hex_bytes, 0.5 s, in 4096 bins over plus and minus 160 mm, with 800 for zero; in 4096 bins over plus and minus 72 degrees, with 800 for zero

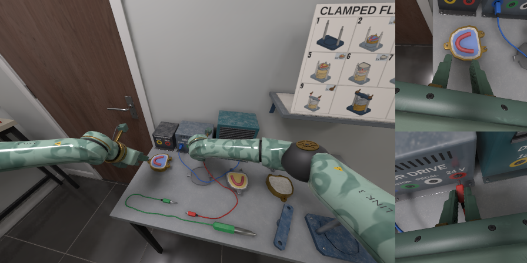R 34 501 447, 13 80 58, 98 -3 -19, 12. L -233 427 358, 22 81 54, 92 0 -38, 32. Base. Camera 556, 0 63 78, 100 0 0

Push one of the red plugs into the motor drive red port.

8C57FC89F80180C800FFF800800800800800800B667FC800800
